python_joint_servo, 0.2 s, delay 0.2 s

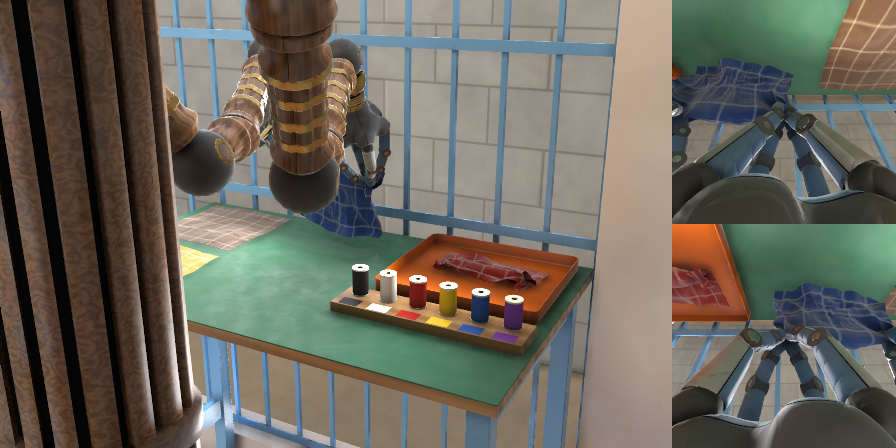R joints -34 28 11 86 -13 -93 -26, 762 44 160, 37 1 -93, 65 72 26, 2, tips 0 -9 179, 13 2 181, 0 13 181, -10 0 181. L joints -47 31 61 99 -21 -92 -65, 761 220 161, 38 0 -93, -66 70 -27, 0, tips 0 8 183, 10 1 184, -1 -10 184, -10 0 182. Torso joints 515. Base. Camera -643 -751 618, 80 50 -33, 52 -85 -2
right.servo_j([-0.591, 0.489, 0.188, 1.505, -0.231, -1.627, -0.449])
right.gripper.move(0.002)
right.move_thumb(0.000, -0.009, 0.179)
right.move_index(0.013, 0.002, 0.181)
right.move_middle(0.000, 0.013, 0.181)
right.move_ring(-0.010, 0.000, 0.181)
left.servo_j([-0.816, 0.544, 1.066, 1.733, -0.369, -1.601, -1.140])
left.gripper.move(0.000)
left.move_thumb(0.000, 0.008, 0.183)
left.move_index(0.010, 0.001, 0.184)
left.move_middle(-0.001, -0.010, 0.184)
left.move_ring(-0.010, 0.000, 0.182)
torso.move(0.515)
base.move(0.000, 0.000, 0.000)

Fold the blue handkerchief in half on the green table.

right.servo_j([-0.584, 0.513, 0.187, 1.486, -0.234, -1.626, -0.454])
right.gripper.move(0.000)
right.move_thumb(0.000, 0.018, 0.161)
right.move_index(-0.028, 0.000, 0.150)
right.move_middle(0.000, -0.027, 0.151)
right.move_ring(0.028, 0.000, 0.150)
left.servo_j([-0.800, 0.577, 1.070, 1.715, -0.392, -1.594, -1.162])
left.move_thumb(0.000, -0.026, 0.161)
left.move_index(-0.039, 0.000, 0.150)
left.move_middle(0.000, 0.036, 0.150)
left.move_ring(0.032, 0.000, 0.149)
